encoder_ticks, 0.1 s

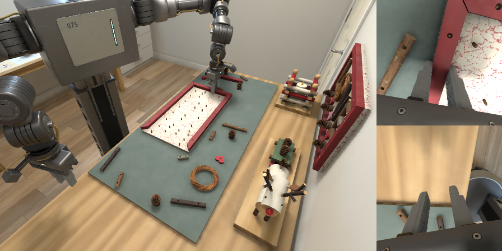R joints 107 45 -118 117 -71 4 38, 465 -317 103, 0 0 -100, -85 -53 0, 29. L joints 101 71 -121 122 -70 -8 -25, 367 452 39, 0 0 -100, 28 -96 0, 21. Torso joints 747. Base. Camera 956 -278 630, -54 50 -68, 68 74 0
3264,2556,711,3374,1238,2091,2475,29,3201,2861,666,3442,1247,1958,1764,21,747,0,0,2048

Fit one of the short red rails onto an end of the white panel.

3264,2556,711,3373,1237,2092,2475,29,3199,2860,666,3440,1249,1957,1763,36,747,0,0,2048
